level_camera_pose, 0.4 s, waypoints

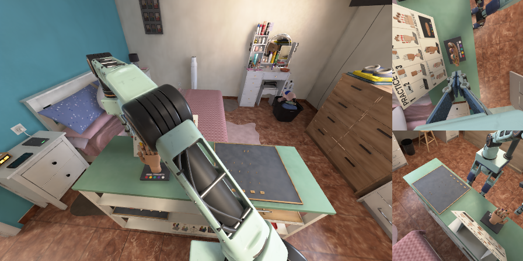R -295 395 459, 0 100 1, -1 1 -100, 1. Base. Camera 1544, 0 65 76, 100 0 0
R426599365500600501499501400001 B500500500

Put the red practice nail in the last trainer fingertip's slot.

R426616365500600501499501400000
